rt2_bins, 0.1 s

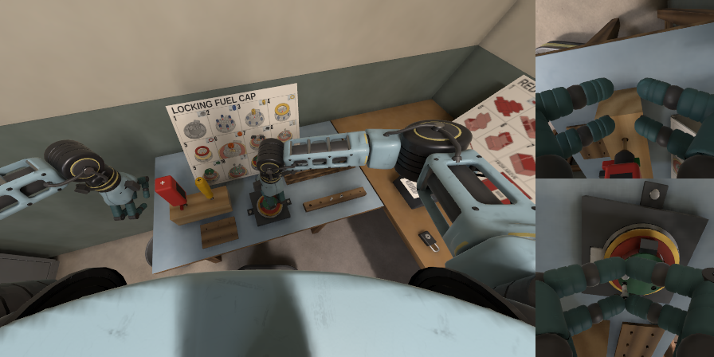R 383 -7 57, 0 0 -100, -90 -44 0, 0, tips 19 -6 109, 19 7 108, -19 8 109, -19 -7 109. L 332 382 115, 0 0 -100, 100 9 0, 16, tips 19 16 109, 19 -16 109, -19 -16 109, -19 16 109. Base. Head 0 60. Camera 120 2 633, 50 0 -87, 0 -100 0

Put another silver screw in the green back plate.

0 128 128 127 128 128 128 255 128 128 128 128 128 128 128 128 128 128 128 128 128 128 128 128 128 128 219 128 128 128 128 128 128 128 128 128 128 128 128 128 128 128 128 128
